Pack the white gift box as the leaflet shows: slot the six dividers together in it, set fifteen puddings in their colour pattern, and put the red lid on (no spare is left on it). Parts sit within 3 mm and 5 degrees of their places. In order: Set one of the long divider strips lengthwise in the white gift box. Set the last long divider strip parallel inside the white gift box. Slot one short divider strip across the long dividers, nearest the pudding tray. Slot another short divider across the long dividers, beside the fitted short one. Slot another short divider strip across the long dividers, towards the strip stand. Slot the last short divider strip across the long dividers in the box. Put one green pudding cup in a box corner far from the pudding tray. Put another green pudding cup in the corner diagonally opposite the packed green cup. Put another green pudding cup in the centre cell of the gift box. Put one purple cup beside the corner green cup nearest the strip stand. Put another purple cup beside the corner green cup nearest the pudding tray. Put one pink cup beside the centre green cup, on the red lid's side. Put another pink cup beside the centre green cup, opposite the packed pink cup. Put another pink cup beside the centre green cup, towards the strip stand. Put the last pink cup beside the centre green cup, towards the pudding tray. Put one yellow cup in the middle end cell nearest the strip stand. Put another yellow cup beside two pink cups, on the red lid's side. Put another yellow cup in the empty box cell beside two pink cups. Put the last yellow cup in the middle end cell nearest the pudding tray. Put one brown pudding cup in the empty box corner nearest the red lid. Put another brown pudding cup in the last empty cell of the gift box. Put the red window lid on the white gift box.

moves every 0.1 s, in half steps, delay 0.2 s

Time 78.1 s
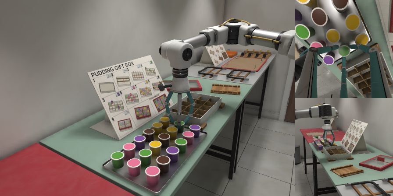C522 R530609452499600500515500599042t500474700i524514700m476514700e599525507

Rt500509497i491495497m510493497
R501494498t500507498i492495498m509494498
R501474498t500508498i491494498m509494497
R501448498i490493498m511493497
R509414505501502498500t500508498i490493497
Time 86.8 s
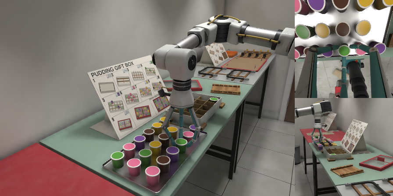C522 R527609417500600500593500536042t500473699i525514700m476514700e577519488

hold
R500494497m511494497
R500476497
R501450498
R500418506499502502500
R503398521
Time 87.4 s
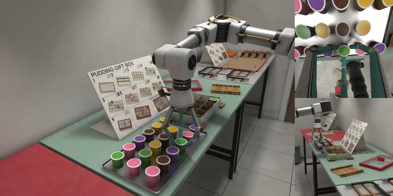C522 R526609417500600500593500536040t500475699i524514699m477513699e577519488

R503412558499506504500
R507444600498508506500
R507474631498512509500e593496582
R508490648498512509500
R508496651498514509500
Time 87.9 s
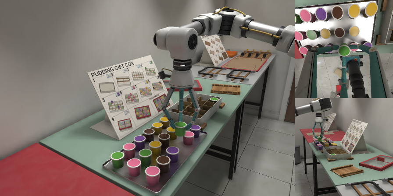C522 R527594424498600499594502534040t500475699i524514699m477513699e584512493

R508498651498512509500
R507500650498512509500
R508500651499512510500
R508500651499514510500
R509502647499514510500e593524542
